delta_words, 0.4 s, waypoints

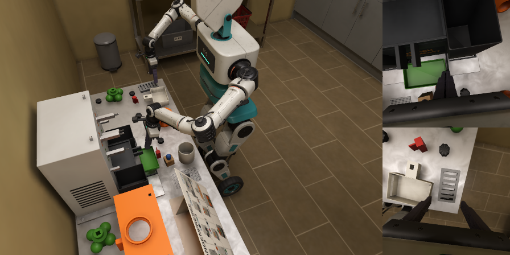R -255 1109 1431, 0 100 0, -39 0 92, 94. L -233 1116 847, -24 97 -9, -36 0 93, 2. Base. Camera 1190, 0 75 66, 100 0 0

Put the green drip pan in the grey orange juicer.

R right 0 open 1 L left 20 down 18 near 6 tipnear 3 tipright 1 close 2 B500500500
